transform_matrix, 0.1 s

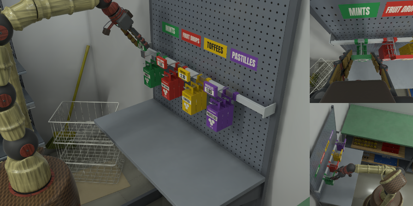R 485 402 418, 49 35 -80, 58 -81 0, 59. Base. Camera 604 -994 924, -4 86 -51, 100 3 -4
matrix: 0.650 0.581 0.490 0.485 0.461 -0.814 0.353 0.402 0.604 -0.003 -0.797 0.418; gripper: 0.059
base: 0.000 0.000 0.000

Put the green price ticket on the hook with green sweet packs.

matrix: 0.651 0.580 0.490 0.486 0.461 -0.814 0.352 0.403 0.603 -0.003 -0.798 0.416; gripper: 0.053
